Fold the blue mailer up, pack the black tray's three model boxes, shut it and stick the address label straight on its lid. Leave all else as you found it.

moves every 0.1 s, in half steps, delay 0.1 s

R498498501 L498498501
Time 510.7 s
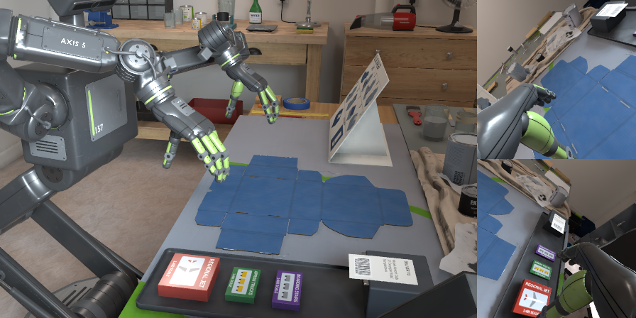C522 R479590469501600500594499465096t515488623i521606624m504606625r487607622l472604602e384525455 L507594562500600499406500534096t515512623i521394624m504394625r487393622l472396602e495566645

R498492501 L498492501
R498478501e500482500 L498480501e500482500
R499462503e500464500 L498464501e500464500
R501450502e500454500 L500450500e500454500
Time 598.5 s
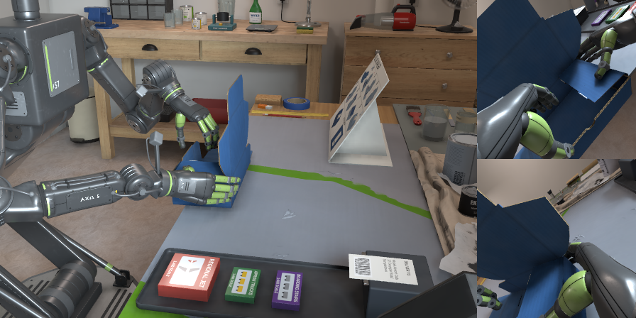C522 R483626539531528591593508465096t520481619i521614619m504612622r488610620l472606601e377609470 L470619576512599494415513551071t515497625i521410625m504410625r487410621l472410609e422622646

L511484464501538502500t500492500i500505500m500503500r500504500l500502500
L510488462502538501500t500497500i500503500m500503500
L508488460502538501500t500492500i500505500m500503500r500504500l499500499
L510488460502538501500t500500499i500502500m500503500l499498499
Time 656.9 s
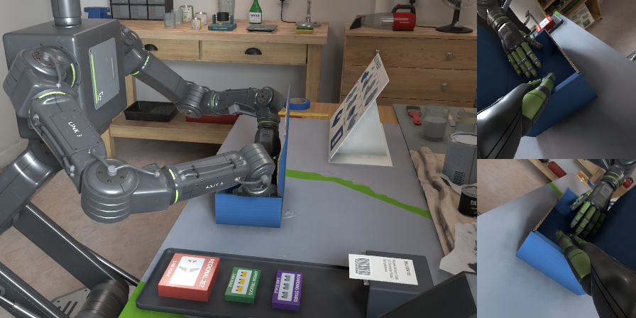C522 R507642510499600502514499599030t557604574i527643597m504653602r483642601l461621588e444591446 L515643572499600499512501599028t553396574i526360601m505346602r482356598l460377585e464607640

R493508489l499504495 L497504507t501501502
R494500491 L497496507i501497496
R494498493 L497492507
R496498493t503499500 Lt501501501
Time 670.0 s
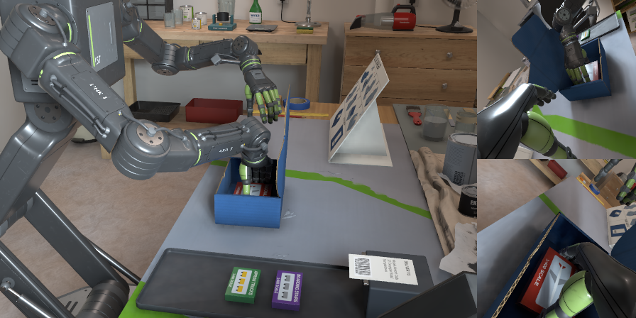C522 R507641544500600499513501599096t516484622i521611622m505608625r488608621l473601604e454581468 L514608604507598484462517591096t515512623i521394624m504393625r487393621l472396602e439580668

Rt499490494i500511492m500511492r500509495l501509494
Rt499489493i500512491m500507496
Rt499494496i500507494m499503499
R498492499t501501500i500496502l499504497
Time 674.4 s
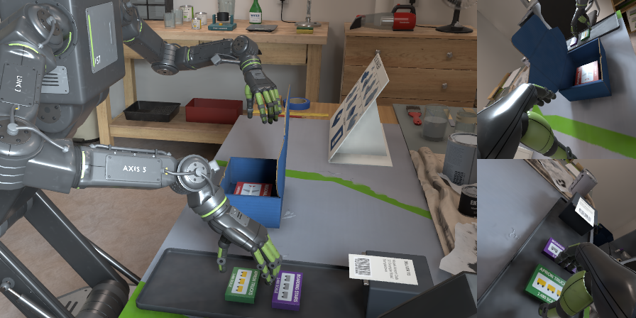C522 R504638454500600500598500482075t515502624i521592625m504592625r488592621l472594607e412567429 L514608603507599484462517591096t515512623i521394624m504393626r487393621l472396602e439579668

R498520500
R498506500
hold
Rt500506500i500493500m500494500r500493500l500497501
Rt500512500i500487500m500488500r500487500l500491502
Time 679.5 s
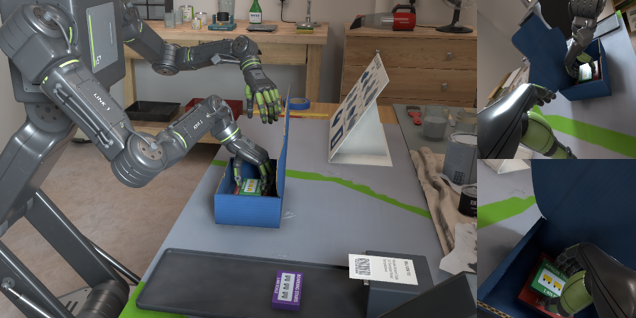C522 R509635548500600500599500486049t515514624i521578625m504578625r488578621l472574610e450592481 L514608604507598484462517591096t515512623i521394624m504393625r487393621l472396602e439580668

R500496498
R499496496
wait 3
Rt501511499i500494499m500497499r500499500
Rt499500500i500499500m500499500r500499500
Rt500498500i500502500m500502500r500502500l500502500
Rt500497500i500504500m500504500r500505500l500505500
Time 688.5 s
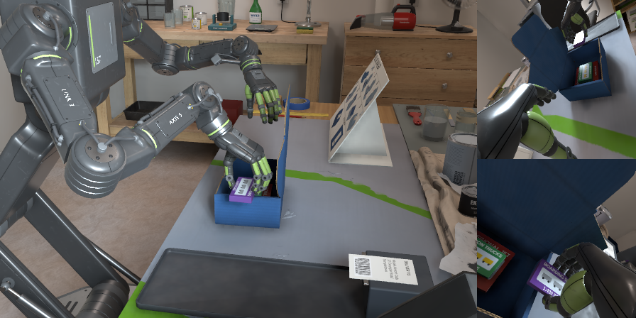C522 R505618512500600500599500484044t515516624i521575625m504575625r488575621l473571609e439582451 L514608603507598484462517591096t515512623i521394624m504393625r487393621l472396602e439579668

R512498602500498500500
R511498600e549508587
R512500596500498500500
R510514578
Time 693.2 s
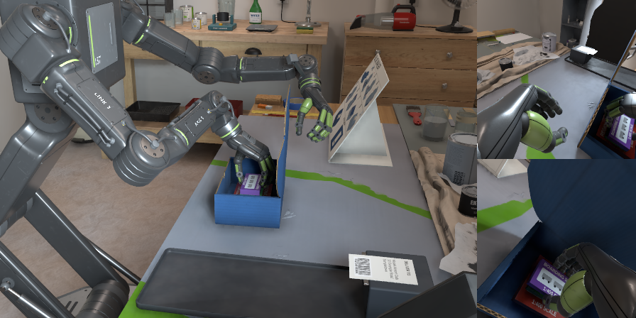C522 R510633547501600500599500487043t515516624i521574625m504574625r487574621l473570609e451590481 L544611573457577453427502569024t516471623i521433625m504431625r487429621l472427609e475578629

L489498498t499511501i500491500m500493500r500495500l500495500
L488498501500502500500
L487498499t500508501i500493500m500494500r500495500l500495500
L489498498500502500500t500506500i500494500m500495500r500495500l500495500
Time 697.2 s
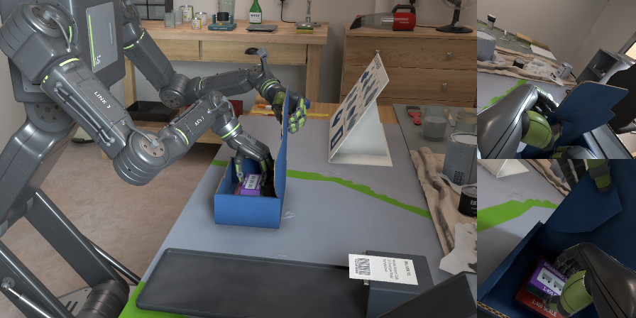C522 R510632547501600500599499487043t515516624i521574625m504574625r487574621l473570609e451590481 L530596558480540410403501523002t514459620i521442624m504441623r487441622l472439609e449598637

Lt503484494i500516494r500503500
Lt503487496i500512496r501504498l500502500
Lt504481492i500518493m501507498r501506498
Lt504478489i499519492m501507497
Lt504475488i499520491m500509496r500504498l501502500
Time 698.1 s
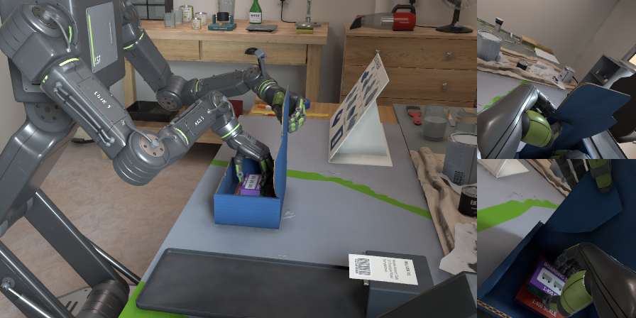C522 R510633547501600500599499487043t515516624i521574625m504574625r487574621l473570609e451590481 L530596558483537409402501519001t512459621i518443624m503443623r487443622l472444610e448599637

Li498519491
hold
Lr500503499l501502499
hold
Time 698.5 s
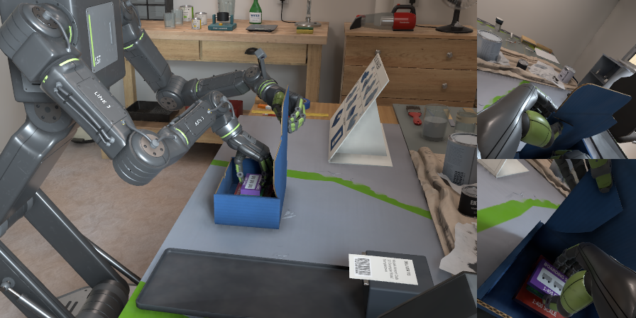C522 R510632547501600500599499487043t515517624i521574625m504574625r487574621l473570609e451590481 L530596558483537409402501519001t512460622i517444624m503444623r488444621l472444610e448599637

Li503520491
hold
hold
Li497517492m501508496l500501500
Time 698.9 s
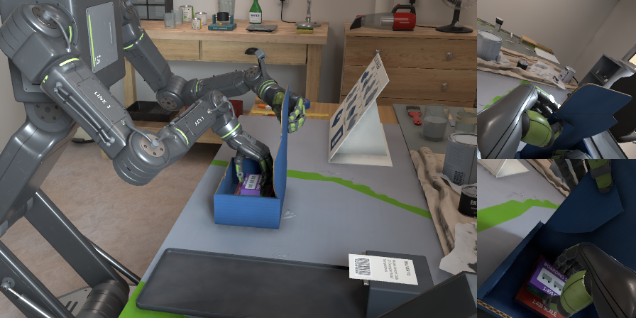C522 R510633547501600500599499487043t515516624i521574625m504574625r487574621l473570609e451590481 L530596558483537409402501519001t513460622i524445625m503444623r487444621l473445609e448599637

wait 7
Lt503474487i495518491m501509495
hold
hold
hold
L499496494500498498500t502477490i493516493m500508496l501500500
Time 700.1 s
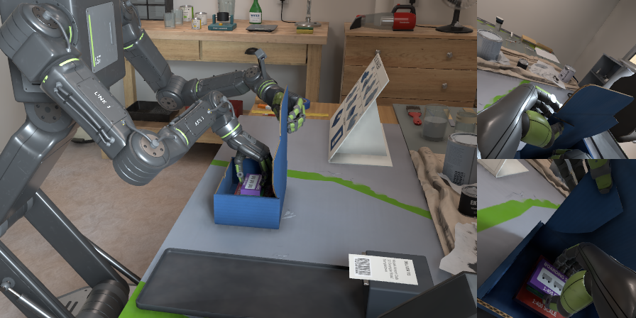C522 R510633547501600500599499487043t515517624i521574625m504574625r487574621l473570609e451590481 L530596558483537409402501519001t513461622i527446624m504445623r487444621l473445609e448599637

L499496496500494498500t501485494i494511495m500505497r500501500
L497498497t501495498i499504498m500502499l500501500
L498500499500494500500t501501500i504500500m501499500r500499500l500499500
L498500500502494500500t501503500i504498500m501497500r500497500l500498500
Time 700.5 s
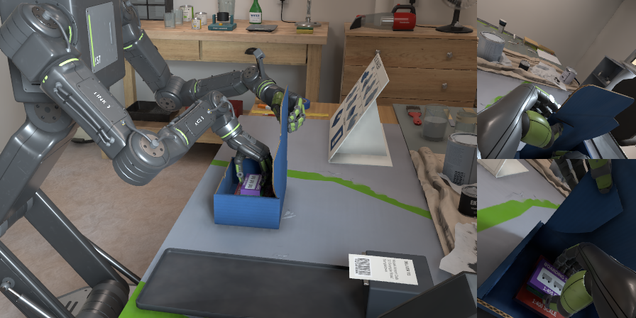C522 R510632547501600500599499487043t515517624i521574625m504574625r487574621l473570609e451590481 L530596558486537408401501516002t512462622i524445625m504444623r487444622l473445609e447600637

L498498500502494500500t501500500i502499500m500499500r500499500l500499500
L499500502500496500500t501502500i502498500m500498500r500497500l500497500
L499500504500496500500t501507501i501492500m500493501r500491500l499488500
L498498509t502509501i497489500m500491501l500492500
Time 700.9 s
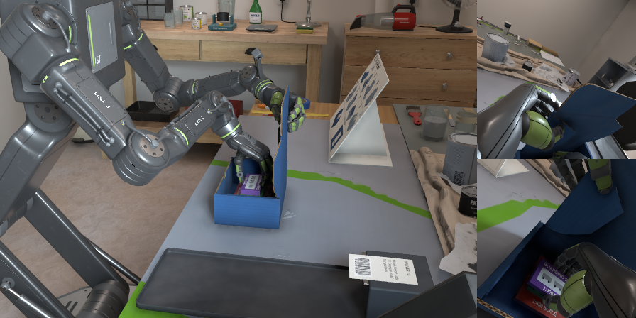C522 R510632547501600500599499487043t515517624i521574625m504574625r487574621l473570609e451590481 L530596558489538408401501512009t513466623i528441625m504441624r487440621l473441609e445600638

L496498509t502510501i496491500m500492501r500493500l500492500
L495498512t503509501i496495500m500495501r500495500l500494500
Rt503534490i500481495r501496499 L495498514t502510501i497496500m500495501r500495500l500492500
R494510499t502528493i500484497m500491498 L496498519t502508501r500496500
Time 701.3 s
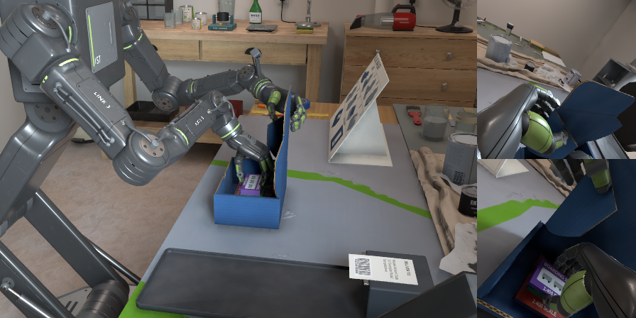C522 R510632547501600500599499487043t515517624i521574625m504574625r487574621l473570609e451590481 L529596561490538408401501511032t515478624i523431625m504431625r487431622l473430610e444600639

R494508499t501520496i500489498m500494498r501498500 L498498527t501504500i498499500m500498500r500499500l500498500
R494506499t500507500i500496500m500498500r500499500 L501498539500502500500t500497500
R494504499t500499500i500501500m500501500r499501500l500501500 L503500547t499495500
Rt500497500i500503500m500503500r499503500l500504500 L495500538508508492500
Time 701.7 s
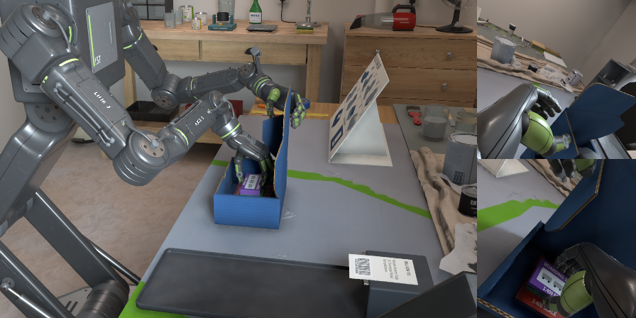C522 R510632547501600500599500487045t515515625i521576626m504575625r488575621l473570609e451590481 L530596568489538408401501512037t516481624i521429625m504428625r487428622l473426610e443599643

R496502499t500499500i500501500m500501500r500502500l500503500 L485498524519516483500
R498496499t500498500i500502500m500503500r500503500l500504500 L479494517522522480500
R498494499t500495500i500507500m500507500r500506500l501510500 L477496518524522480500
R498492499t500496500r500506500 L478498520524520480500
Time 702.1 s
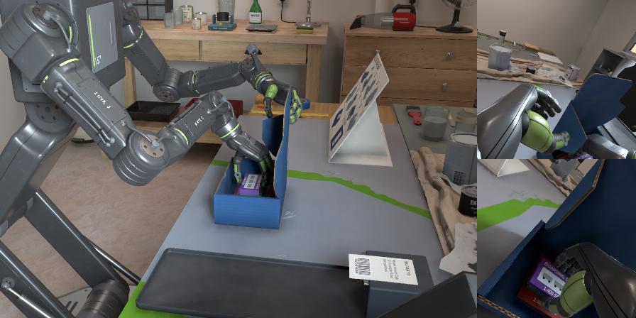C522 R509633547500600500599500487051t515512625i521579626m504578625r487578621l473574609e451590481 L527597574484551415404510525034t515478625i521429625m504428625r487429622l473426610e443596648

Rt500496500i500505500m500505500r500506500l500511500 L477498518522520480500
R498494499t500498500m500503500r500504500l500505500 L477498518522522480500
R498488499t500499500l499504500 L477498518522522480500
R498456499 L477498516522520480500
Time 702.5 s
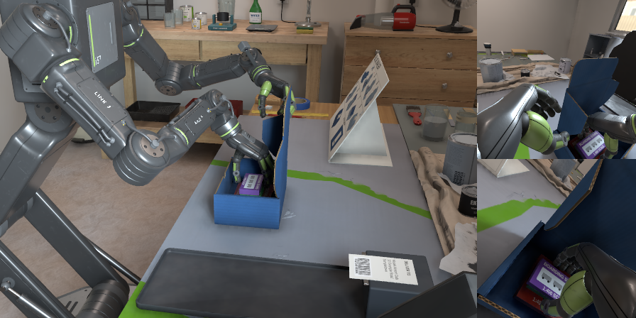C522 R509631547500600500599500487062t515508625i521585626m504585625r487585621l473587610e451590481 L522597580480569430412519543034t515478625i521429625m504428625r487429622l473426610e444591654

R495428495 L477498516523520482500
R486428477500496500500l500501499 L477498518523520482500
R477446454500490500500l500502499 L477498518522520480500
R468468425500484500500e478482417 L477498516524522480500
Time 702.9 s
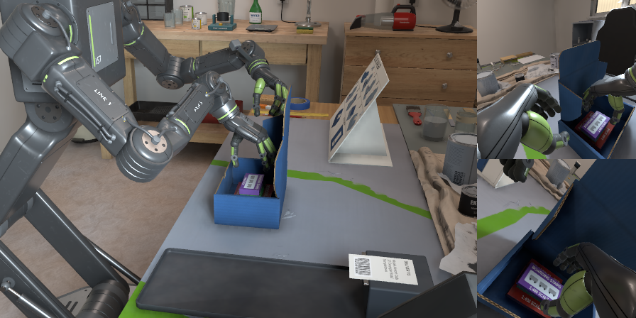C522 R507618543500600500600500490062t515508624i521585626m504585625r487585621l473587610e452587475 L517598585482582446423522559034t515478625i521429625m504428625r487429622l473426610e444587658

R461484406500480500500l500502499e459478395 L477498514524522480500
R458490401500478500500e443474390 L475498516522520480500
R458492403500478502500t500499500i500502500m500501500r500502500l499504499 L475498516522520480500
R465492412500478500500 L475502514520522481500
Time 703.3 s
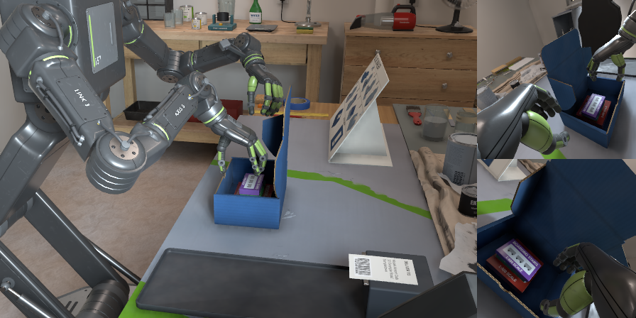C522 R498615522500600500600500506063t515508624i521585626m504586625r487586621l473586610e441581452 L512598589488592464436521574034t515478625i521429625m504428625r487429622l473426610e444583663

R474492424501478498500t500496500i500504500m500504500r500504500l499505498 L473504506521522483500
R485494438501480498500t500497500 L468510493519524483500
R494494450503480495500t500495500i500505500m500505500r500505500l500505498 L462514480514526482500
R498494457503480495500 L457520465512528483500
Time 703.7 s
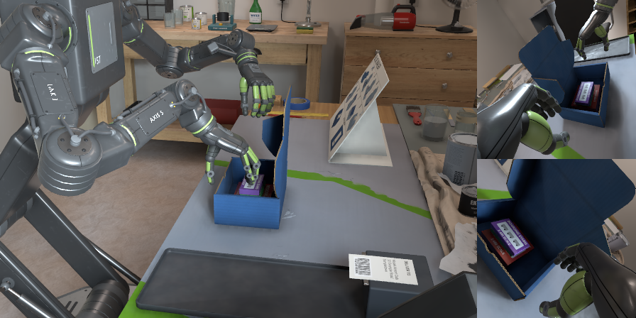C522 R495614509502600501598498520069t515505625i521589626m504589625r487590621l473588609e431575440 L507600589494597477451518585034t515478625i521429625m504428625r487429622l473426610e443581664

R498494457503482495500t500494500i500505500m500505500r500506500l500507497 L454524453511530485500
R498496457503482493500 L450526446509532486500
R499496459503480493500t500494500i500506500m500506500r500505500l499507497 L454526445509530488500t500502500i500497500m500498500r500497500l500497500
R499494459503480495500 L471520447508522492500
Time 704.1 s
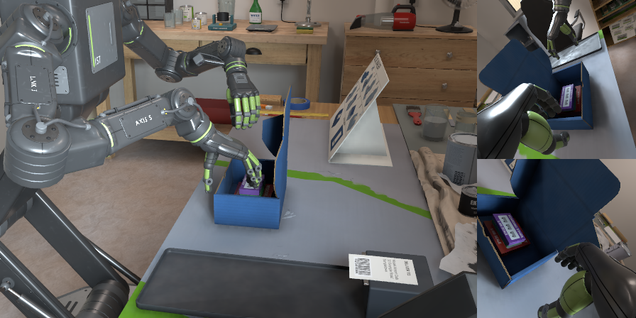C522 R495613500507600503594493534081t515498625i521595626m504595625r487596621l473593608e422568432 L498606579501599485474515595034t515478625i521429625m504428625r487429622l473426610e444584662

R499494459503482495500t500495500i500505500m500506500r500505500l499507497 L492512450503514497500t500504500i500495500m500495500r500495500l500495500
R500494459503482493500 L501510452502510500500
R499494461505482495500t500497500i500503500m500504500r500504500l500504498 L503510454502508501500t500505500i500495500m500495500r500495500l499496500
R502494465505484497500l500502499 L503510454502508501500
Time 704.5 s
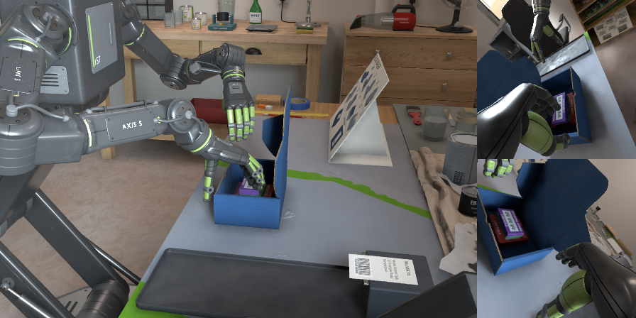C522 R496612490510599507587488548094t515492624i521602626m503602625r487602622l472601604e413558425 L496610567502599489485511598045t515483625i521423625m504423625r487423622l473420610e450589652

R504496466505486497500 L502510454504508499500t500505500i500495500m500496500r500495500l500496500
R506496472506486499500 L502510454504508499500t500504500m500497500l500496500
R509494477506490501500i500501500m501499500 L503510454502508500500t500505500i500496500m500495500r500496500l500495500
R515494484507492503500 L503510454502510500500t500504500i500497500r500497500
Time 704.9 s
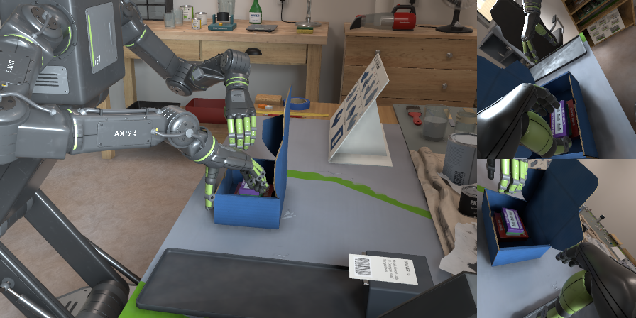C522 R497612485511599512582485555095t515491624i521601626m504603625r487603622l472602604e411555424 L497613558501600491491509599054t515487625i521418625m504419625r487418622l472415610e455590645

R518494488507494504500t500503501i500499500m500497500r501497500l500498501e515498503 L506514455504510499500t500504500i500497500m500497500r500497500l500498500
R521496493508498506500t500507502i499500500m500499500e519500504 L521528460506514501500t500502500
R522496497510500508500t500505501i500498500m500496500r500496500l500497501 L537540465508520500500m500499500
R525496500511500510500t500506501i500498501m500498500r500497500l500498501 L541546472510520500500
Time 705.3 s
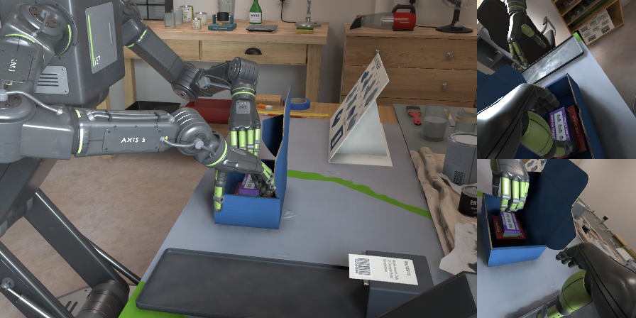C522 R501611482506598518581485557090t515496625i521601626m504601625r488600622l472600605e413554424 L501618549500600496500504600061t515491625i521415625m504415625r487415622l472412610e461591635

R525496502511502510500t501515502i500492502m500496501r500496500l500497501 L535544481508516498500
R526494504511502510500t500501499i500497499m500495500r500496500l500500501 L520536491
R523494503508502508500i500500499l500499501 L506524499500502498500
R513494503505502505500t500494498i500502498l500498501 L499512504
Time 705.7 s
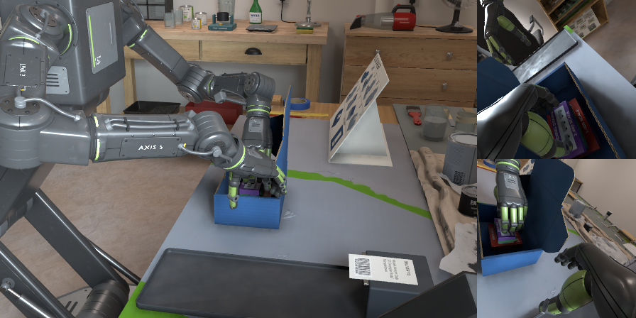C522 R507611482498596526583486555078t515502625i521595626m504594625r488595621l472598606e420558427 L507628545500600500510500600061t515492625i521415625m504415625r487415622l472412610e466590626

Rt500499500i500501500 L497504503500500500500
Rt500513501i500493501m500496500
Rt500500499i500497500m499500500
Rt500504500i500498500m500499500
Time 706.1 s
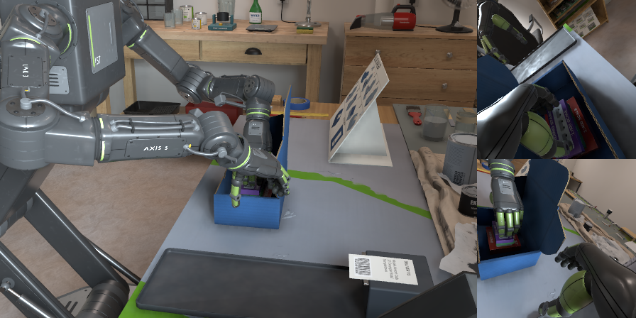C522 R508610482498596528583486554070t515507625i521592626m504592625r488595621l472595607e420558427 L507628545500600500510500599061t515492625i521415625m504415625r487415622l472412610e465590626

Rt500493499i500502499m500502500
R499498504 L499496502
R497498505 L499496504
R497498505
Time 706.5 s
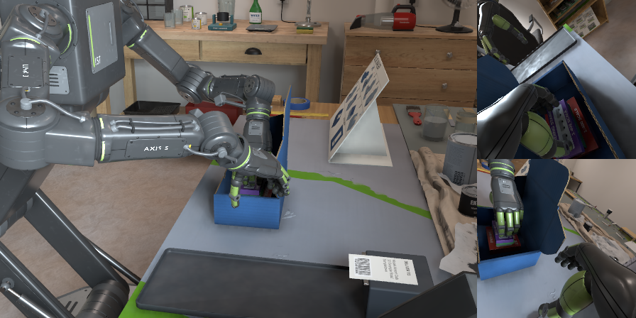C522 R508610483498596528583487554078t515501624i521594625m504593625r488595621l472595607e421558427 L507628545500600500510500599061t515492625i521415625m504415625r487415622l472412610e465590626

hold
hold
R511498502505500505500t500503500i500498500m500499500r500497500l500498501 L499508502
R523496503509500510500t500511501i500494501m500497500r500494500l500495502 L499516502
R528496504511502510500t500505500i500495500m500495500 L498514500
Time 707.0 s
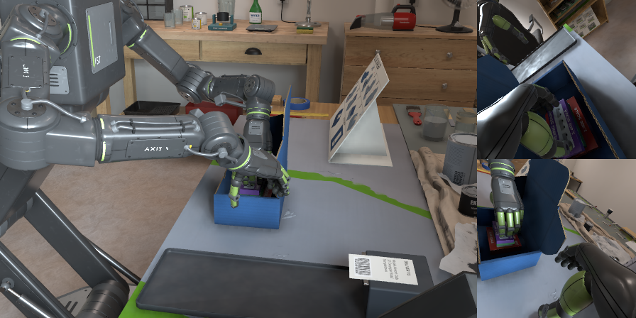C522 R508611483496596529583487554078t515500624i521593625m504593625r488594621l472595607e421558428 L507629545500600500510500600061t515492625i521415625m504415625r487415622l472412610e465590626

R527496502511502510500t500504500i500496500m500495500r500495500l500495501
R527496502511502510500t500502500i500497500m500495500r500496500l500497501
R528496504511502510500t500504500m500499500r500495500l500496500
R527496502511502512500t501517499i500491500m500496500r500496500 Li500499501m500498501
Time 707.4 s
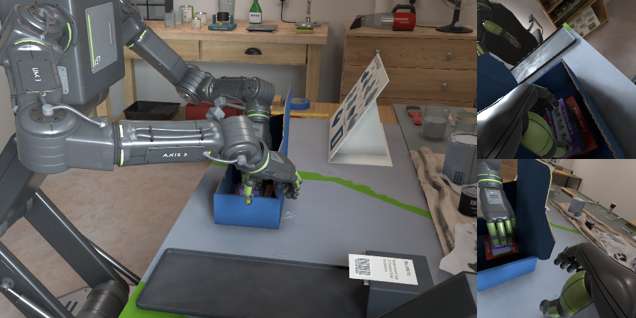C522 R515610483488592538585490552064t515508625i521587626m504587625r488586621l472588609e430562433 L507630545500600500510500599061t515492625i521415625m504416625r487415622l472412610e465591626

R527496502511502512500t500503500i500496500m500495500r500495500l500495500
R527496502511504510500t500501500i500496500m500495500r500496500
R525496502509504510500t499500500i500495500m500495500r500495500l500494500 Li500499500
R527496502509502510500m500495500r500496500l500496500
